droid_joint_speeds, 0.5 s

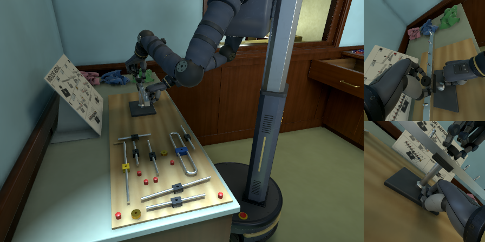R joints 16 -3 -55 67 -11 -24 28, 473 163 791, 26 24 -94, 71 60 35, 0, tips 34 67 99, 20 42 63, 5 40 64, -10 37 58, -22 37 55. L joints 11 39 -23 115 34 -70 13, 483 212 946, -1 0 -100, -93 37 1, 23, tips 15 -21 124, 15 -73 125, 7 -43 72, -10 -41 62, -21 -40 57. Torso joints 825. Base. Camera -166 1140 1298, 37 -80 -46, -91 -42 -1

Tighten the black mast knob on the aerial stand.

[0.00, -0.01, 0.00, 0.00, -0.01, 0.00, 0.00, 1.00, 0.000, 0.000, 0.000, 0.000, 0.000, 0.000, 0.000, 0.000, 0.000, 0.000, 0.000, 0.000, 0.000, 0.000, 0.000, -0.03, -0.49, -0.03, 0.07, -1.09, -0.68, 1.06, 0.87, 0.000, -0.012, 0.000, 0.000, 0.014, 0.000, 0.000, 0.000, 0.003, 0.000, 0.001, 0.005, 0.000, 0.001, 0.002, 0.000, 0.000, 0.000, 0.000]
